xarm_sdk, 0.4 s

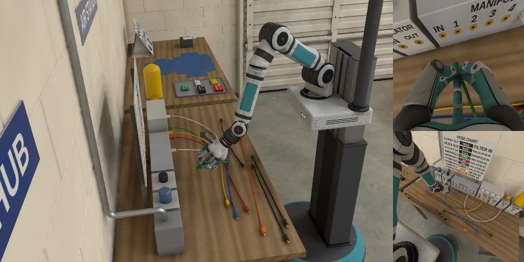R 642 168 94, 68 -6 -73, -69 -39 -61, 7, tips 0 -11 140, 11 -5 143, 9 8 142, -8 8 142, -11 -5 143. Base. Camera 804 1659 1118, -9 -87 -49, -99 13 -5
arm.set_servo_cartesian([642.4, 167.9, 93.8, -139.9, -18.0, -75.3])
arm.set_gripper_position(36)
arm.move_thumb(0.0, -10.7, 140.3)
arm.move_index(10.8, -4.8, 143.4)
arm.move_middle(9.0, 7.7, 142.4)
arm.move_ring(-8.5, 7.7, 141.8)
arm.move_little(-10.5, -4.7, 143.4)
base.move(0.0, 0.0, 0.0)

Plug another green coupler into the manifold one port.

arm.set_servo_cartesian([680.5, 144.8, 72.0, -126.9, -15.1, -89.4])
arm.set_gripper_position(74)
arm.move_thumb(0.0, 4.4, 129.1)
arm.move_index(-20.5, 7.1, 114.6)
arm.move_middle(-11.5, -15.7, 116.1)
arm.move_ring(11.4, -15.8, 116.2)
arm.move_little(21.4, 7.4, 114.1)
base.move(0.1, 0.1, 0.0)
